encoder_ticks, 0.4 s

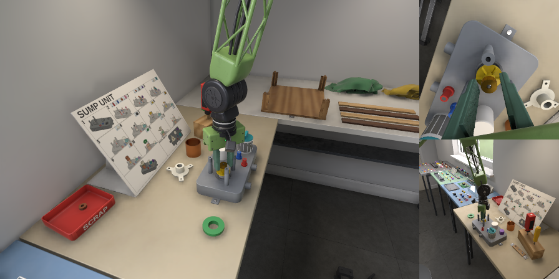R joints -1 46 119 0 15 -154, 749 14 74, 0 0 -100, 42 91 0, 33. Torso joints 761. Camera 387 480 546, 56 -63 -53, -75 -66 -2
2034,2569,3406,2049,2217,297,33,761

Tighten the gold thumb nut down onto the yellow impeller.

2034,2569,3406,2049,2217,295,12,761
